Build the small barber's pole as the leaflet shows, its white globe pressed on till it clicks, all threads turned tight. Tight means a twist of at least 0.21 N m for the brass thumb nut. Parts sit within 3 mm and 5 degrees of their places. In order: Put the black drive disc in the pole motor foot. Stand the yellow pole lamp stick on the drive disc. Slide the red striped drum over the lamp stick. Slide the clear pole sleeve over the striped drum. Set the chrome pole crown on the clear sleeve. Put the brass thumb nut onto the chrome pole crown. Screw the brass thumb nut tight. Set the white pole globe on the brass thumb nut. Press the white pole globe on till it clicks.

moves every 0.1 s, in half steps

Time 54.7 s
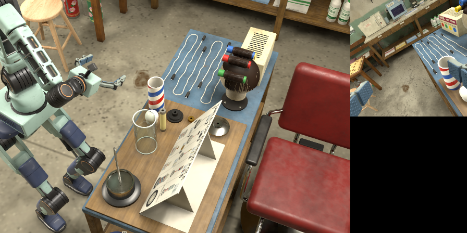C551 R438774534540538583584521450138e360700529

hold
B501502501
B503506504
B506512508
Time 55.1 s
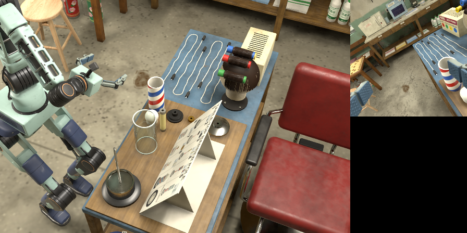C551 R439774534540538584584521450138e361700530

B509518512
B511523516
B513528519
B514532521
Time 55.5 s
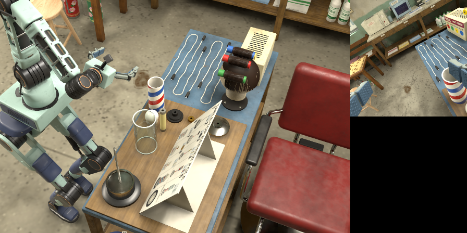C551 R450774546535538586587521455138e370700536

B515534522
B516535524
B517536524
B516534523
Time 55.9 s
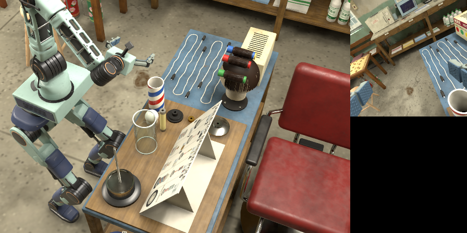C551 R464774563529538588590521461138e385700547

B515532522
B513530520
B512526518
B510521515
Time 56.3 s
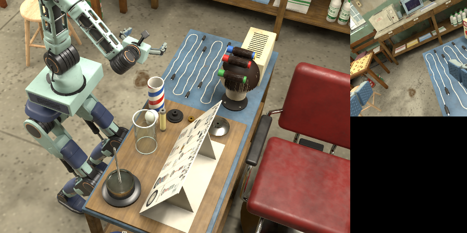C551 R475774577524538589592521467138e397700557

B507515510
B504509506
B502504503
hold
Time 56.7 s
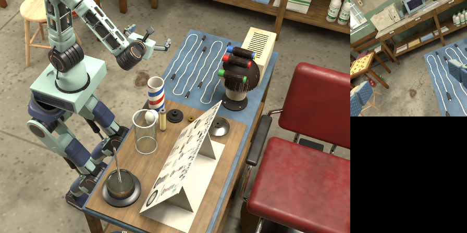C551 R477774581522538590592521468138e401700561

hold
hold
hold
hold
R502500494497504495500
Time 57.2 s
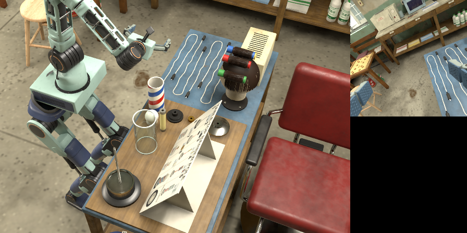C551 R477774581522538590592521468138e401700561

R504500490494506489500
R502500491
R503500497497502497500
hold
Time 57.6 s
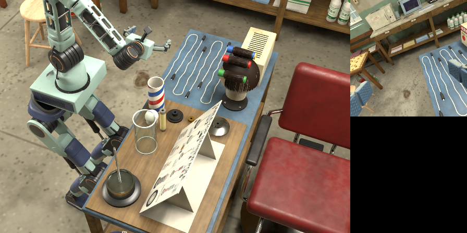C551 R478774579527539588592516465138e399700562

hold
hold
hold
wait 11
Re506500505
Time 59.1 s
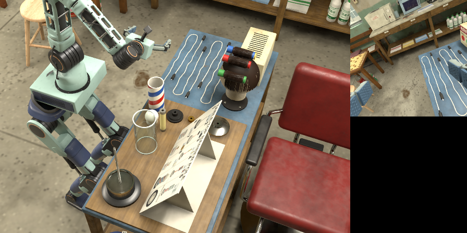C551 R478774579527540588592515464138e399700562

R500502500e508500507
Re509500508
Re512500511
Re515500516
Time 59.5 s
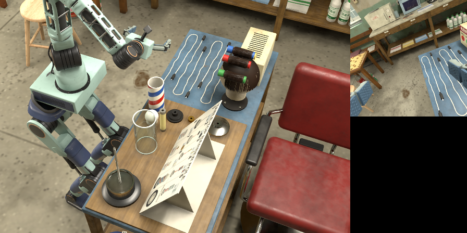C551 R478774579527540588592515464138e399699563

Re527502527
R500504500502500501500e543504545
Re564510567
Re582518580
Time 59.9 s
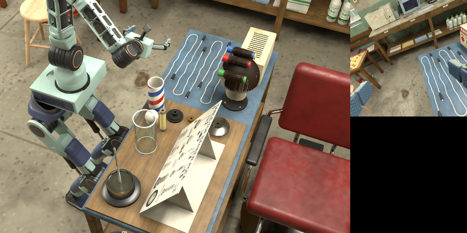C551 R477773580528540587592514464138e403700570

R503508500502500501460e587524579
R509506492494506489460e539516561
R514502481481516473460e497510558
R521504479471524464460e488518583
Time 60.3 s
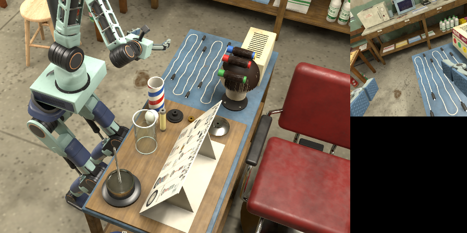C551 R479774577536542583591504458115e413704586

R529506483464526463460e488528604
R529508488458524466460e488542617
R529508491453524469474
R530510497450524475500
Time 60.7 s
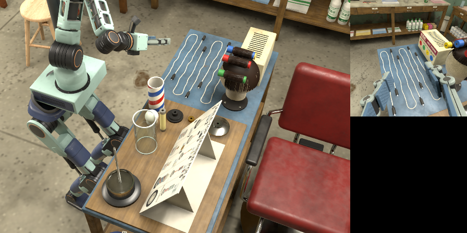C551 R486776574563552558578465447060e411713611

R530510500448522481500e486600637
R528510498447520488500e484614627
R527512500444520494500e480628616
R527514500443518501500e491642604
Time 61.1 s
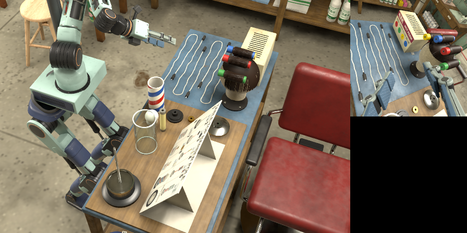C551 R491778574574561528566440454060e408738639

R525514498442518508500e502646579
R527516497446516516500e509630556
R527516500448514523500e504598535
R528518495449514530500e498556517
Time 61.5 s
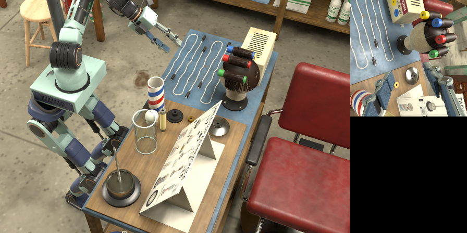C551 R498781573568572486569431477060e409765652

R527516494454512537500e499508502
R528516490462510544500e512464486
R529516485469508550500e534440474
R527518476479506554500e561428458
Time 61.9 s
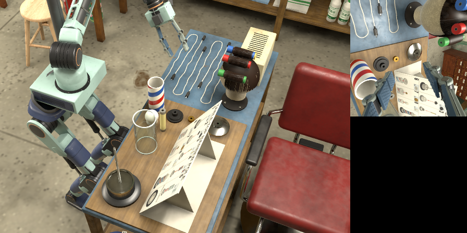C551 R504785571539582458588453489060e412760650

R522520466491504556500e592442447
R513522458501502554500
R506526454510500546500
R499524459512498532500
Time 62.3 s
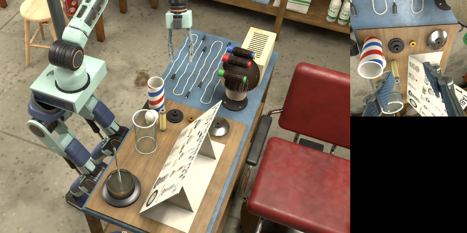C551 R507790562503590456599491488060e433750637

R498516472510498516500
R498510487506498508500
hold
hold
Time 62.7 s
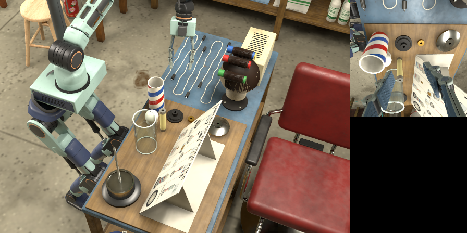C551 R507792558495592461599501489060e439748632

hold
R504506495498504499500
R506518490497510500484
R508542485496516502500
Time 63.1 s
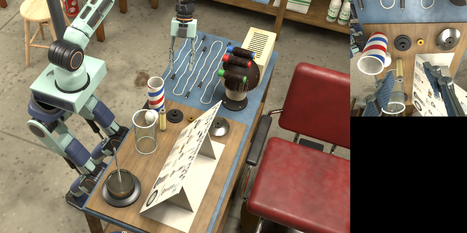C551 R507794557494591460599501486060e440749632

R506566481496520502500
R504586477494524500500e530542500
R501592477494528500500e525532496
R496592480494528500500e521512489
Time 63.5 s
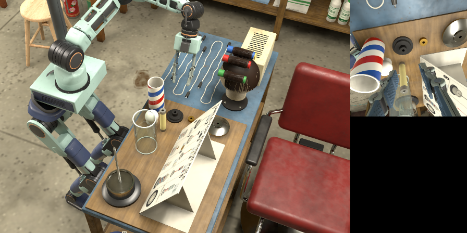C551 R508811553485590458595501468044e447758631

R490592481494526500500e515498486
R489578485497520500500e516510490
R489566488497516500500e515512492
R494546492e509502492
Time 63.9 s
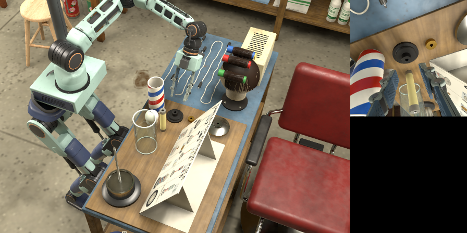C551 R506829549477588458588500453044e451759629

R495526496500504500500e502494494
R497510497e500494497
hold
hold
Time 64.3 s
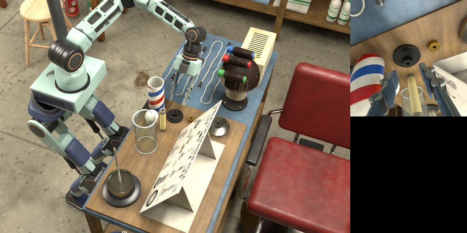C551 R505832548476588459587500451044e451759628

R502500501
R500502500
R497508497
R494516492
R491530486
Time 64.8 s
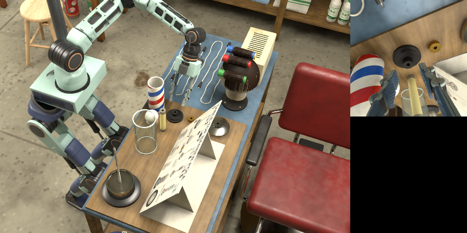C551 R505834548477588459587500451044e451759628

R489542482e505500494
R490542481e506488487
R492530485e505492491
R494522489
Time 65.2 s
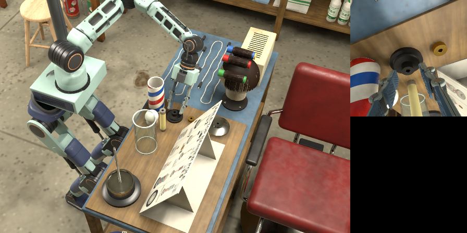C551 R503842544476588459587500451044e453759626

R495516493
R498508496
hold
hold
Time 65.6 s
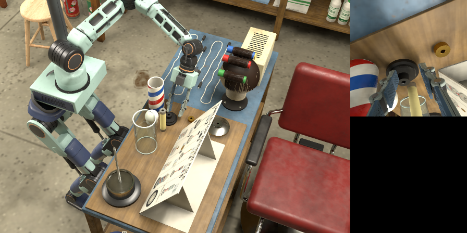C551 R502844543476588459587500451044e454760626

hold
R505488507
R507474514
R510458519
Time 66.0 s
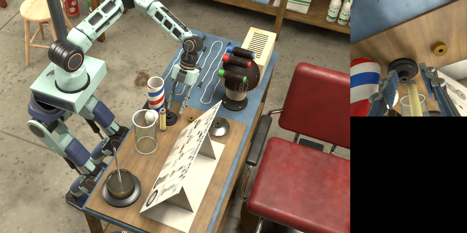C551 R503841545477588459587500451044e453759626

R513450522
R510458519
R507472514
R505486507
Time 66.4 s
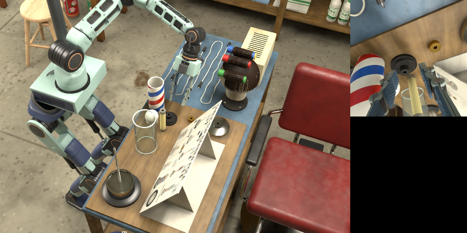C551 R505833548477588459587500451044e451755627

hold
hold
hold
hold
R497500497500506500500
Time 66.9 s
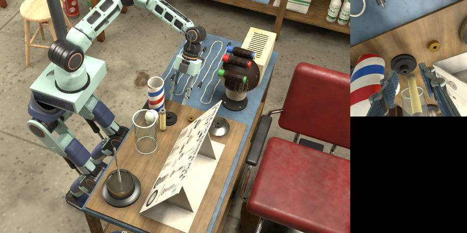C551 R505832548476588459587500451044e451755627

R492498493500512500500
R491490489500520500500
R488480487500528500500
R488470484500534500500
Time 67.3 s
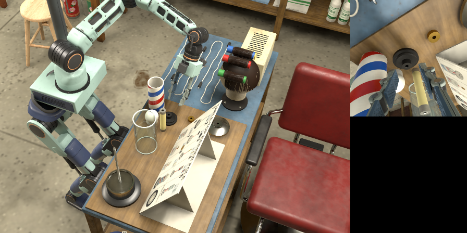C551 R503829546470588463577500436044e454756624

R486464485500534500500
R488460487500536500500
R488462487500538500500
R488470487499536502500
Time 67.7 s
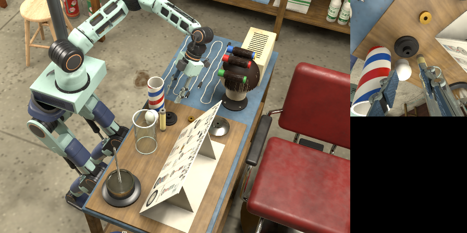C551 R500821543461588473557500418044e458755618

R488482487499536502510
R488504487502536501500
R488526487502532501500e522500466
R488546487500526500500e517496472
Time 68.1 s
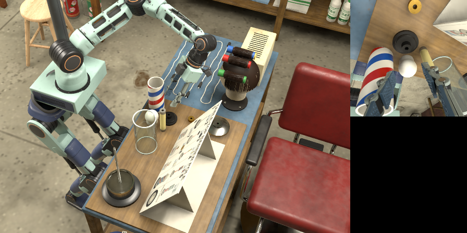C551 R498822541455588483536500407054e463755611

R489554488500522500500e516506479
R494548492500514500500e514518491
R495532496500506500500
R497514500
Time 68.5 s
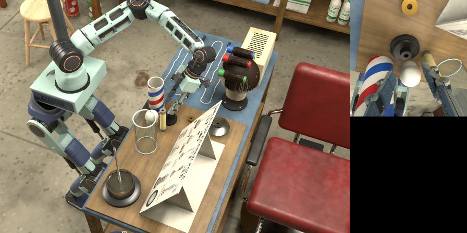C551 R496832539453588488525500403054e466758608

hold
hold
hold
R501514498
R501530498
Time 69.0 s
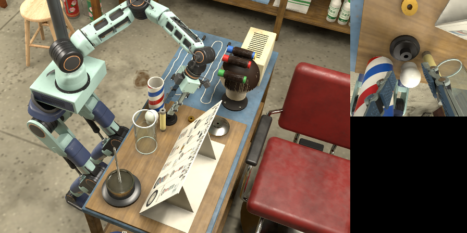C551 R496834539454588488526500403054e467759608

R501544498500502500500
R500548500e505510497
R498540499e502498494
R500526500e500494494
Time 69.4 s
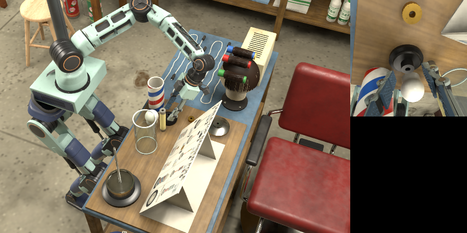C551 R496843538453588488525500403054e468761607

Re498492496
hold
R500500500
hold
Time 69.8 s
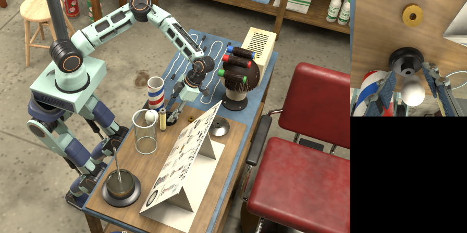C551 R496844538453588488525500403054e468760606

R500500500500500500466
hold
hold
hold
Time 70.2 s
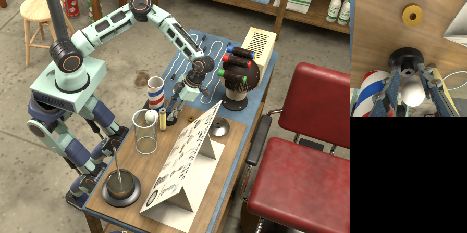C551 R496845538453588488525500403030e468760606

hold
hold
hold
hold
R502486501
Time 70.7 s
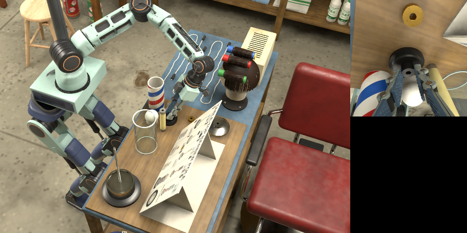C551 R496844538453588488525500403024e468760606

R503470500501500498500
R506452500501500496500
R506438500502500494500
R510426501505500494500
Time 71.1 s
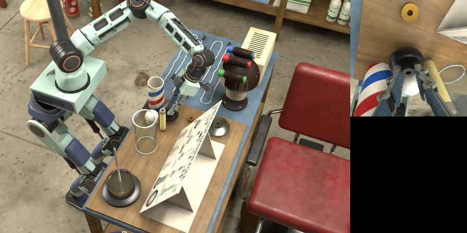C551 R497835539456589489525500403024e466755606

R513418501505500494500
R511410502505500494500
R507400498504500495500
R493400483503500500500
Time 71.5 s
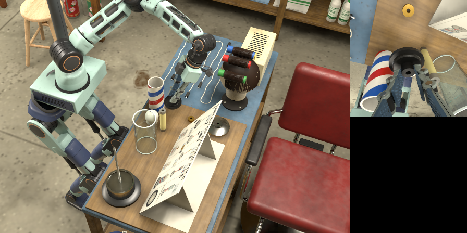C551 R500815539461592492525502403024e462745603

R481408464
R469418444500500503500e491462462
R459432429499496504500e492466461
R454442422497484503500e485466471
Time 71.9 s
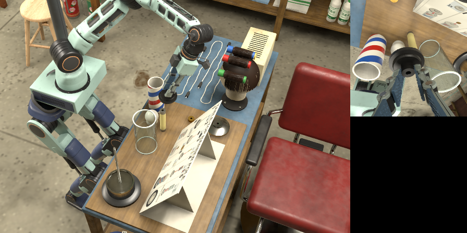C551 R494799530460591492526503403024e460737595

R451448420495470503500e476464485
R449452415495460503500e465458491
R451456414495452503500
R450456411494446500500
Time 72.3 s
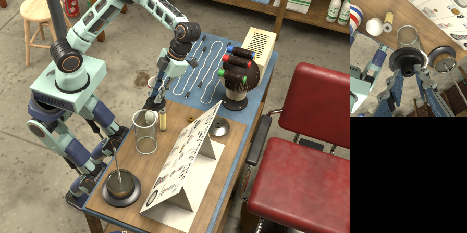C551 R482786509462590479552502415024e453727592

R451458414494444500500
R449458413496438502500
R450458411496436502500
R450460411497436500500
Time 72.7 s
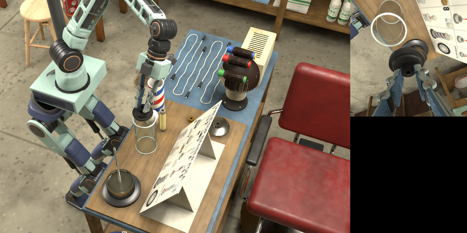C551 R472778492473589464581501441024e438715589

R452462412497436500500e395436456
R450464411497434500500e386442442
R449466410497436500500e385452434
R450474411497440500500
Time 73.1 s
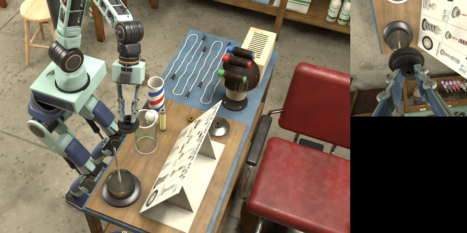C551 R460770471496589454600500492024e415702576

R452484412497444500500
R458502426497456500500
R469514444499468502500
R484520467499482502500
